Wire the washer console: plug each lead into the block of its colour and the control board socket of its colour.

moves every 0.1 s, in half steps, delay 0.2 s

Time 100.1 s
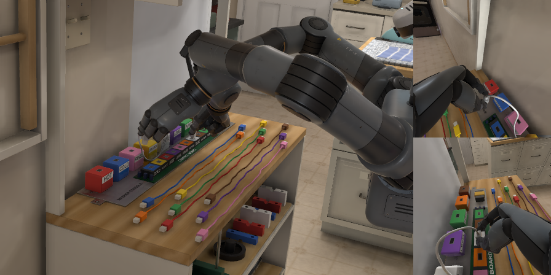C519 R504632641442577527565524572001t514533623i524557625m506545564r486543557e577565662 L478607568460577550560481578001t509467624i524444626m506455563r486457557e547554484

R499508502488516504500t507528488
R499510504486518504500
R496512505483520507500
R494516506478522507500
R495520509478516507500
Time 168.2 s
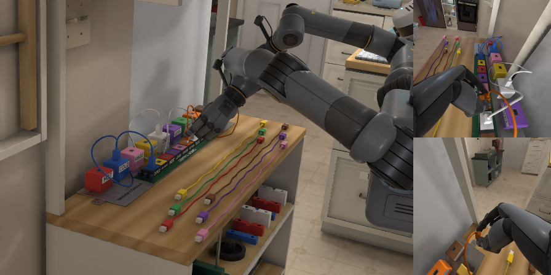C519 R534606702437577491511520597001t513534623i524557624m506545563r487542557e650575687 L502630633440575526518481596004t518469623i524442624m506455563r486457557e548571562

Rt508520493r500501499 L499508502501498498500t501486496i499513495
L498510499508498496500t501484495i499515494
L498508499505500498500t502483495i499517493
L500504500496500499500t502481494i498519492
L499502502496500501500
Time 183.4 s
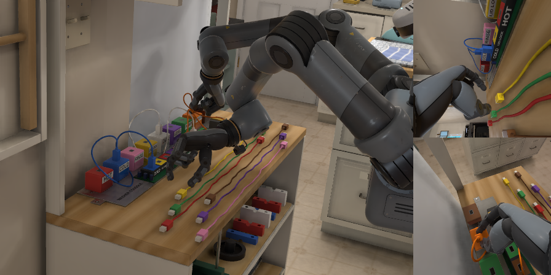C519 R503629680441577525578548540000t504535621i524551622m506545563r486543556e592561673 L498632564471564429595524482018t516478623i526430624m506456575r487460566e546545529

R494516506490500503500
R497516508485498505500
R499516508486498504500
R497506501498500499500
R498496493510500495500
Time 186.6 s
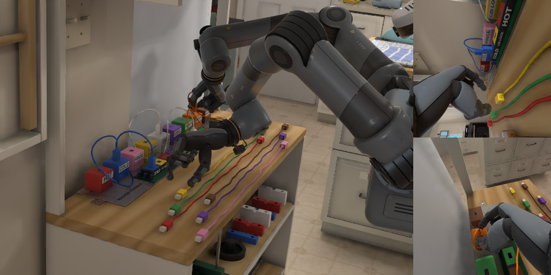C519 R502626679442577524571534562002t515534622i525561623m506544571r487540563e593557671 L498632564471564429596524482018t516478623i526430624m506456575r487460566e546545529

R500480500518476491500t501500500i500500501m500500497r500500497
R499488502512486496500t501501500i500499500r500501498
Rm500500499r500501500
Rt501501500m500500501r500501502
R499500497500500500500i500499500m500500502
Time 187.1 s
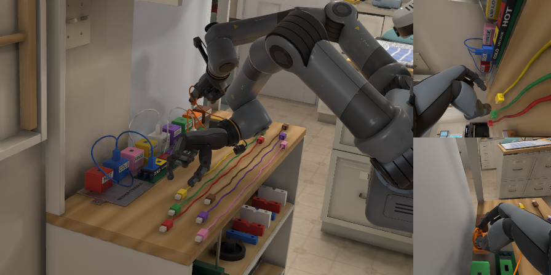C519 R503621679442577524559520578003t516533623i525562625m506544567r487541559e595555671 L498632564471564429595524482018t516478623i526430624m506456575r487460566e546545529

Rt501502500i500498500m500500503r500500502
R496500499t501506498i500494498
R494500498t501511497i499490496m500500499r500500499
R494504498i499490496m500500497r500500497
R498506499
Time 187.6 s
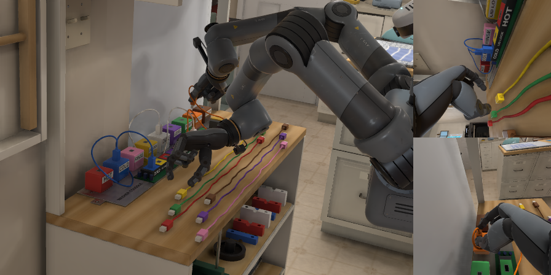C519 R502621679442577525559520578002t517533623i525561624m506544570r487541562e594555670 L498632564471564429595524482018t516478623i526430624m506456575r487460566e546545529

R500510500i499491497m500500497r500501497
R500514500m500500497
R500516500r500501498
R499518502
R501518504
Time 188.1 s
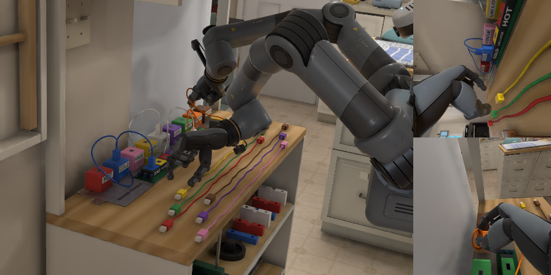C519 R501623678442577525559520578001t515534623i525560624m506544565r487542558e593556670 L498632564471564429595524482018t516478623i526430624m506456575r487460566e546545529

R502516505m500501499
R505516504t502512496i499488496
R505514504t503515495i499486495
R506508500t504518494i499484494
R505506498t504520493i498482493
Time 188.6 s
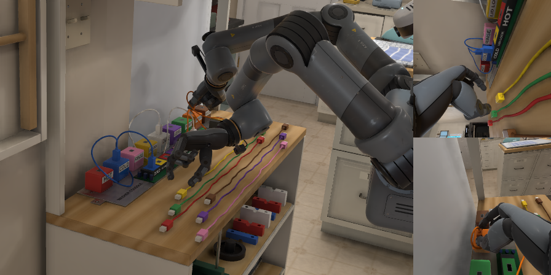C519 R502626679441577525559520578002t515534623i525560624m506545564r486543557e593557671 L498631564471564429595524482018t516478623i526430624m506456575r487460566e546545529

R499504497t505522492i499480491e498494493
R495504496t505524491i498478490
R494502500
R495500502 L500500500
R499490504
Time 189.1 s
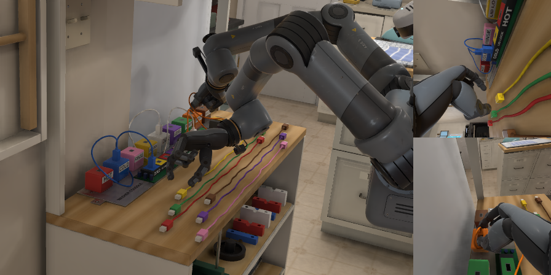C519 R502627678441577525559520578000t513535622i525559624m506545563r486543557e593556670 L498632564471564429595524482018t516478623i526430624m506456575r487460566e546545529

R504480501
R504480499t508520493i498481492
R503490499t507513496i499488496
Rt507510498i499491497
hold
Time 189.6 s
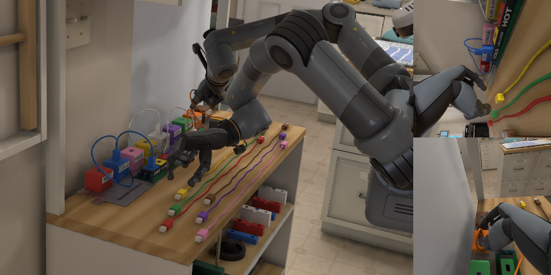C519 R502624679442577524559520578000t511536622i525558624m506545563r486543557e594555670 L498632564471564429595524482018t516478623i526430624m506456575r487460566e546545529

Rt506511497
hold
Rt504509497i499492497m500500502r500500501
Rt504501499i500499499m500500506r500499505
Rt503494500i500505500m500497509r500498507
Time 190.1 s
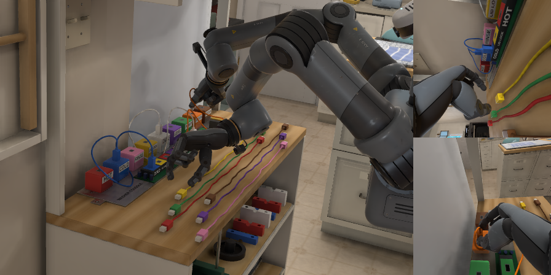C519 R502624679442577525559520578001t513534623i525559624m506545563r486543557e594555670 L498632564471564429595524482018t516478623i526430624m506456575r487460566e546545529

Rt503493501i501506501m500499508r500499506
Rt502494501m500500506r500499505
Rt501497500r500499504
R500490500
R500478500r500500501
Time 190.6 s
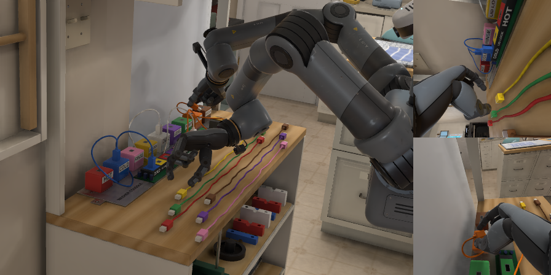C519 R502624679442577525559520578010t517528624i525565625m506543574r487541564e594555670 L498632564471564429596524482018t516478623i526430624m506456575r487460566e546545529

R502478501t500501500
hold
hold
hold
hold
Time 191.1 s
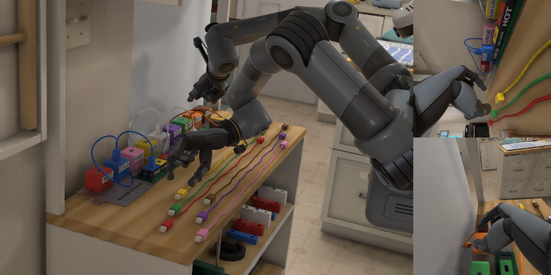C519 R503620679441577524559520578011t517528623i525566625m506544575r487540567e595554670 L498632564471564429595524482018t516478623i526430624m506456575r487460566e546545529

R501500498
hold
hold
hold
hold
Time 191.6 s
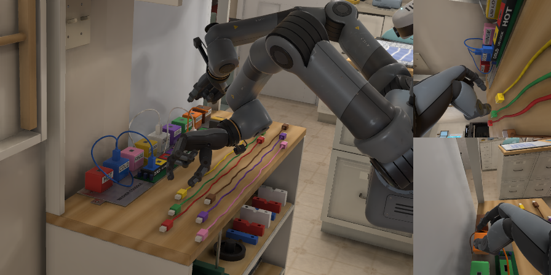C519 R503621679442577524559520578010t517528623i525566625m506544575r487540567e595554670 L498632564471564429595524482018t516478623i526430624m506456575r487460566e546545529

hold
hold
R516486484 L490498475
R534474463 L480496448
R542466434 L471494424
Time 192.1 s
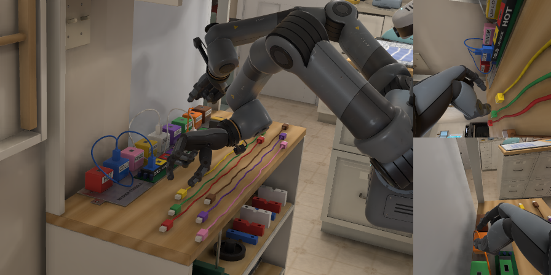C519 R503621679442577524559520578010t517528623i525566625m506544575r487540567e595554670 L498632564471564429595524482018t516478623i526430624m506456575r487460566e546545529

R542470411 L466492410
R531480394 L464494409e498502408
R521490386 L467496419e490522395
R506502381 L473498433e493526411
R494514384 L481498451500500500500e503514442
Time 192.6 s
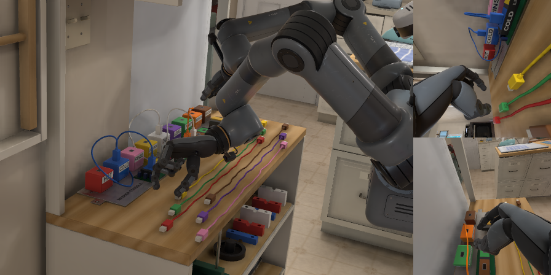C519 R512614660441577524559520578010t517528623i525566625m506544575r487540567e597549668 L490630545471564429595524482018t516478623i526430624m506456575r487460566e546543512

R479530404 L491498476e505504474
R467540425 L498498495
R463542453
R468534476
R482518492
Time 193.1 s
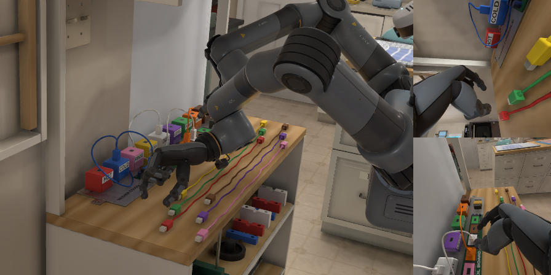C519 R509619633442578525559519578010t517528623i525566625m506544575r487540567e582549653 L486629534471564429595524482018t516478623i526430624m506456575r487460566e546547498

hold
R502500501
hold
hold
hold
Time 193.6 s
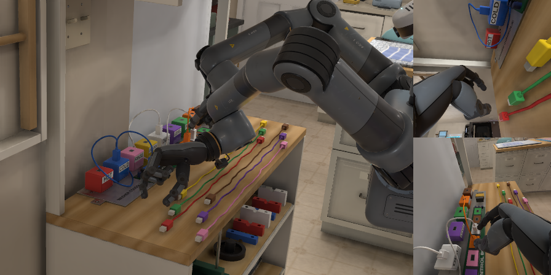C519 R505623629442578525559520578010t517528623i525566625m506544575r487540567e578552649 L486629534471564429595524482018t516478623i526430624m506456575r487460566e546547498

hold
hold
hold
hold
hold
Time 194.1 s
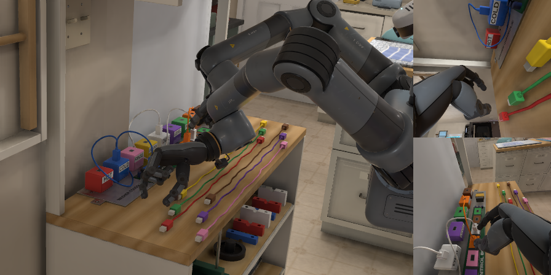C519 R505623629442578524559520578010t517528623i525566625m506544575r487540567e578552649 L486629534471564429595524482018t516478623i526430624m506456575r487460566e546547498

hold
hold
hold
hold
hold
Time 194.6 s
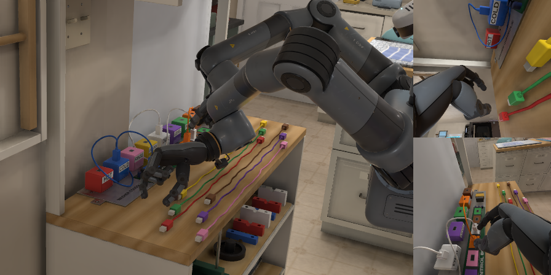C519 R505623629442578524559520578010t517528623i525566625m506544575r487540567e578552649 L486629534471564429595524482018t516478623i526430624m506456575r487460566e546547498

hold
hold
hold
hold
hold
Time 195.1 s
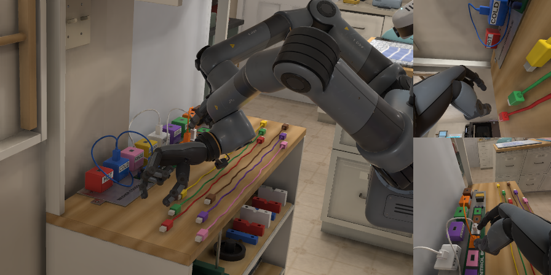C519 R505623629442578524559520578010t517528623i525566625m506544575r487540567e578552649 L486629534471564429595524482018t516478623i526430624m506456575r487460566e546547498

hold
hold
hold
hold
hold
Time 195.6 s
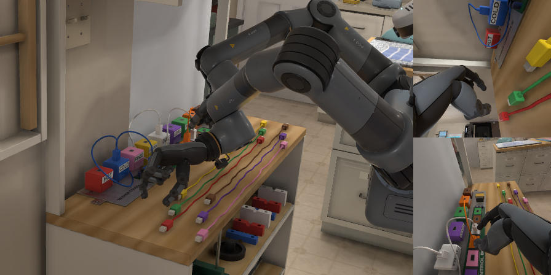C519 R505623629442578524559520578010t517528623i525566625m506544575r487540567e578552649 L486629534471564429595524482018t516478623i526430624m506456575r487460566e546547498

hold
R487506506e498500495
R475512510499498502500
R473514510
R483512507
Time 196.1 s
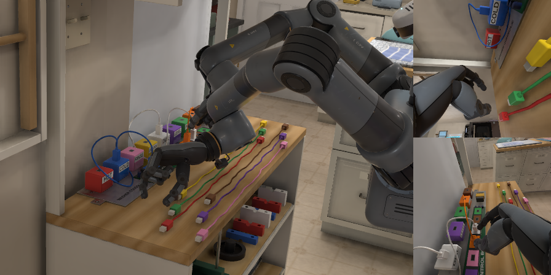C519 R504624630442578524559520578010t517528623i525566625m506544575r487540567e577552649 L486629534471564429595524482018t516478623i526430624m506456575r487460566e546547498

R492506504500500500500
hold
hold
hold
Rt499504500i499494499
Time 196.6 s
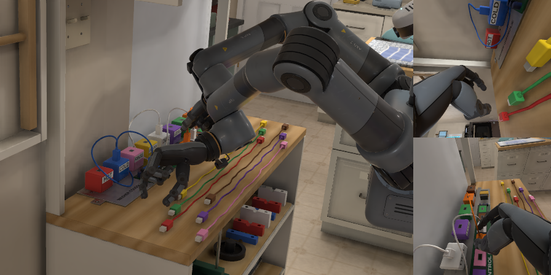C519 R500626631441577524559520578010t517528623i525566625m506544575r487540567e576554648 L486629534471564429595524482018t516478623i526430624m506456575r487460566e546547498

R500502500
R500504500t500504500i500494500
R500506500t500504500i499496500
R500506500t500504500i499496500
R498508499t500504500
R498512499t500501499i500497499
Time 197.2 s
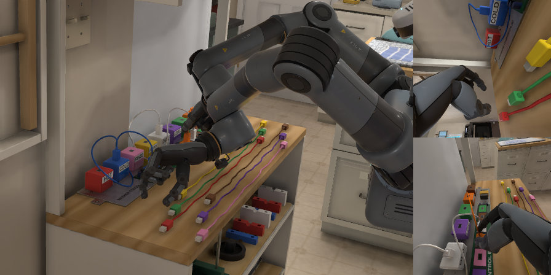C519 R500627631441577524559520578002t517533623i525559625m506544575r487540567e575554648 L486629534471564429595524482018t516478623i526430624m506456575r487460566e546547498

R496518501t501509497i499490496m500500498r500500498
R497518503t502517494i499482492m500500497r500500497
R499518502t503523491i498477489m500500497r500500497
R501520503m500500497r500500497
R502522501m500500497r500500497
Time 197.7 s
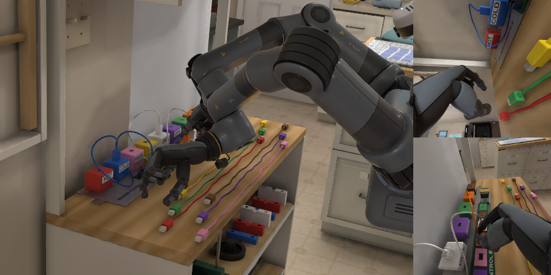C519 R500630632441577524559520578000t517538622i524554624m506544573r487540565e574555648 L486629534470564429595524482018t516478623i526430624m506456575r487460566e546547498

R501524496t503521492i499480490m500500497r500500497
R502524494t502518493i498483491m500500497r500500497 L497502501
R500524494t502515494i499485493m500500497r500500497
R498524493t502513496i499487495m500500497
R496524494t501511496i499489495m500500497r500501498
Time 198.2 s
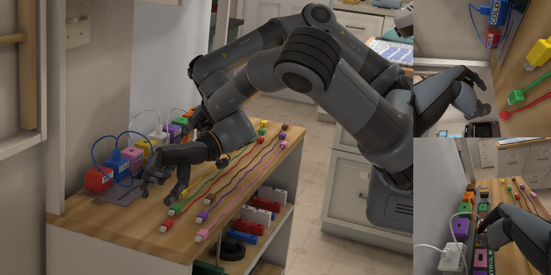C519 R500630632440576525559521578000t517538623i524553624m506544568r487540560e574555648 L486629534470564429595524482018t516478623i526430624m506456575r487460566e546547498

R495522496t501510497i499489496m500500497
R497510497t501509497i499491496m500501498r500501499
R499500496t501508498i499491497r500501499
R501498496t501507498i499492497m500501499r500501499
Rt501506498i499492497r500501499
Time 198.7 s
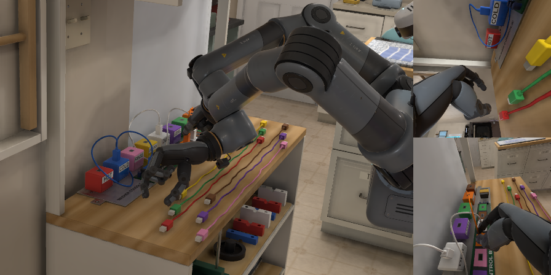C519 R500630632441576525559520578000t517538623i524554624m506544564r487541557e574555648 L486629534470564429595524482018t516478623i526430624m506456575r487460566e546547498

Rt501504499i500494498
R501500498t501503499i500495498m500499501r500500501
Rt501502500i500496499m500499502r500500502 L500500500
Rt500499500i500500499m500499504r500499503
Rt500492501i501508500m500500506r500498506
R501500498t500487501i501513500m500501507r500498507
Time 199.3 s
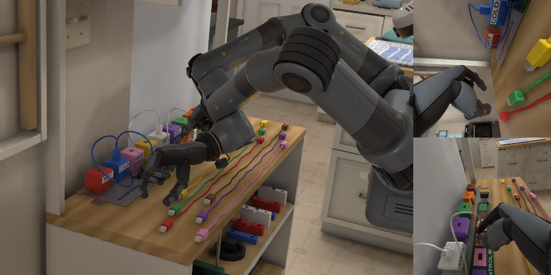C519 R500629632441577524559520578000t517538623i524555625m506544565r487542558e575555648 L486629534471564429595524482018t516478623i526430624m506456575r487460566e546547498

Ri501513500m500500506r500499506
Rt500493500i501507500m500500505r500500504
Rm500499503
hold
hold
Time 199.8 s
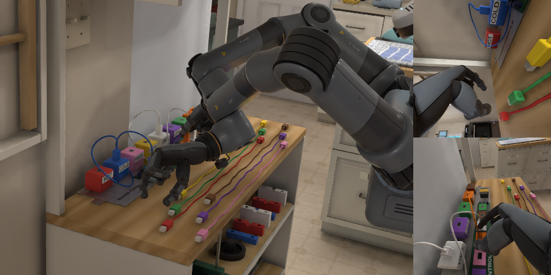C519 R500629631441577524559520578015t517525624i525568625m506544575r487540567e575555648 L486629534471564429595524482018t516478623i526430624m506456575r487460566e546547498

hold
R500498500
R503494499
R504490499
R515488499
R525482500501498498500
R533470514505492493500
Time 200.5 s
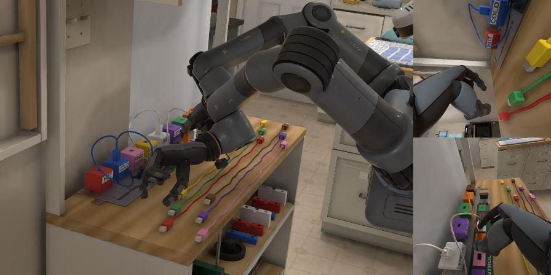C519 R501628631441577524559520578015t517525624i525568625m506544575r487540567e575554649 L486629534471564429595524482018t516478623i526430624m506456575r487460566e546547498

R537460528509482486500
R530456542516468474500
R519458549523458466500
R507464551526452462500
R502470549527450461500
